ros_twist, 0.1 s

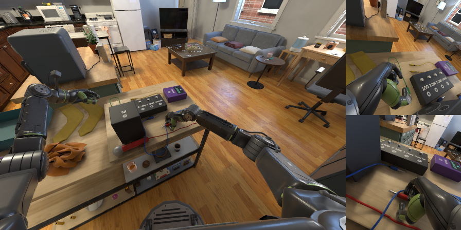R 556 -13 13, -13 35 -93, 93 36 0, 13, tips 18 27 107, 17 67 108, 6 43 74, -10 40 66, -22 39 60. L 644 362 173, 5 -79 -61, -95 -23 21, 16, tips 17 -25 106, 17 -68 107, 6 -43 74, -10 -40 66, -22 -39 59. Base. Camera 104 -5 577, 70 -6 -72, -8 -100 0

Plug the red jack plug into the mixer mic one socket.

right_twist: {linear: {x: -0.006, y: -0.004, z: -0.003}, angular: {x: 0.00, y: 0.00, z: 0.00}}
right_gripper: {position: 0.009}
right_thumb: {thumb_x: 0.000, thumb_y: 0.058, thumb_z: 0.001}
right_index: {index_x: 0.007, index_y: -0.043, index_z: -0.001}
right_middle: {middle_x: 0.000, middle_y: 0.000, middle_z: 0.000}
right_ring: {ring_x: 0.000, ring_y: 0.000, ring_z: 0.000}
right_little: {little_x: 0.000, little_y: 0.000, little_z: 0.000}
left_twist: {linear: {x: 0.000, y: 0.000, z: 0.000}, angular: {x: 0.00, y: 0.00, z: 0.00}}
left_gripper: {position: 0.016}
left_thumb: {thumb_x: 0.000, thumb_y: 0.000, thumb_z: 0.000}
left_index: {index_x: 0.000, index_y: 0.000, index_z: 0.000}
left_middle: {middle_x: 0.000, middle_y: 0.000, middle_z: 0.000}
left_ring: {ring_x: 0.000, ring_y: 0.000, ring_z: 0.000}
left_little: {little_x: 0.000, little_y: 0.000, little_z: 0.000}
cmd_vel: {linear: {x: 0.000, y: 0.000}, angular: {z: 0.00}}
